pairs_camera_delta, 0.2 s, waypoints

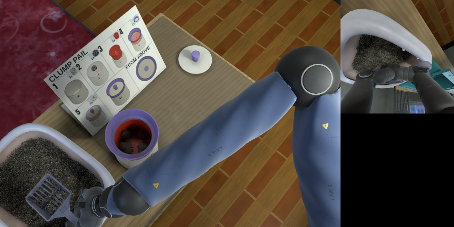R -279 299 952, -57 34 75, -4 90 -44, 0, tips 0 -2 164, 15 -26 116, -15 32 178. Base. Camera 1173, 0 -40 -92

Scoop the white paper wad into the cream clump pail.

position x=+0 y=+0 z=+0 thumb thumb_x=+0 thumb_y=+5 thumb_z=-2 index index_x=+0 index_y=+0 index_z=+0 middle middle_x=+0 middle_y=-16 middle_z=-5 | base forward=+0 left=+0 turn_left=+0.0
